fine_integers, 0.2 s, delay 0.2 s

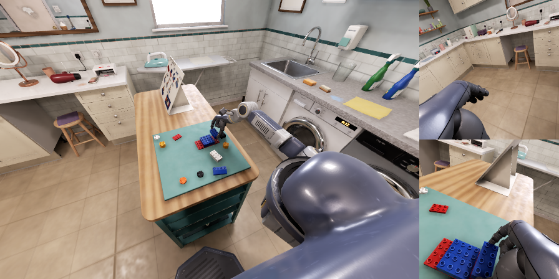R 561 -383 72, 5 38 -92, 99 -13 0, 38, tips 14 11 124, 14 83 125, 7 45 63, -10 43 56, -22 42 51. L 233 389 246, 35 -17 -92, -79 -58 -19, 96, tips 15 12 123, 21 -106 124, 4 -106 125, -13 -107 122, -28 -104 102. Base. Head -33 45. Camera 99 -45 591, 59 -38 -71, -55 -84 0
56104,-38326,7172,-21452,-18770,-4320,3819,1408,1068,12445,1434,8301,12525,654,4472,6252,-1000,4286,5596,-2194,4173,5090,23304,38903,24583,-27122,14343,-6249,9600,1501,1196,12309,2110,-10563,12425,399,-10617,12531,-1257,-10691,12154,-2816,-10435,10223,0,0,0,-5796,7908

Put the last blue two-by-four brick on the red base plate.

55698,-38619,4949,-21390,-18843,-4307,2301,1537,3802,12035,1763,5649,12048,652,4471,6233,-1028,4239,5616,-2142,4135,5113,23373,38899,24561,-27126,14346,-6258,9600,1500,1195,12309,2110,-10562,12425,399,-10616,12531,-1257,-10691,12154,-2816,-10435,10224,-2,6,1,-5792,7907
